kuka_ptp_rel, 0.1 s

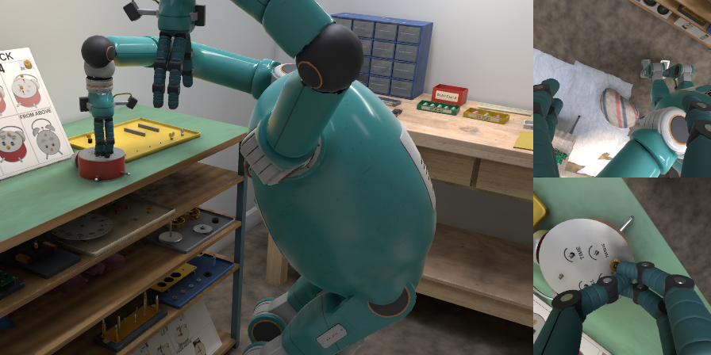R joints 125 43 -70 89 99 -98 -45, 517 -16 71, 0 -1 -100, -50 86 0, 0, tips 0 1 140, 12 3 142, -12 -1 142. L joints 78 145 -8 107 -31 115 -63, 248 363 328, 0 0 -100, 0 -100 0, 126, tips 0 75 145, 12 -74 147, -12 -74 147. Torso joints 327. Base. Camera 14 1334 559, 8 -93 -36, -99 -11 6

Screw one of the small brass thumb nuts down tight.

R: PTP_REL {A1 -0.03, A2 0.06, A3 0.02, A4 0.08, A5 0.01, A6 -0.01, A7 0.02}
R: SET_thumb({thumb_x 0.0, thumb_y -0.6, thumb_z 1.1})
